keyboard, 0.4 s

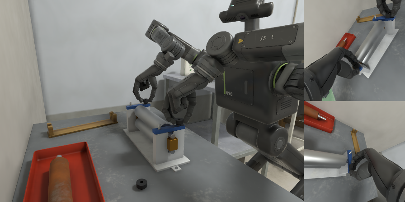R -25 207 766, 0 100 0, -100 0 3, 21, tips 13 28 124, 23 64 125, 7 64 126, -10 43 56, -22 42 51. L 80 207 544, 0 100 -1, 100 0 -4, 20, tips 15 -30 125, 23 -65 125, 6 -65 125, -10 -43 56, -22 -42 51. Base. Camera 340, 0 27 96, 100 0 0

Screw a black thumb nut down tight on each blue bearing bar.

R> e36 x15 thumb 2 0 0 L> a1 s1 e36 x15
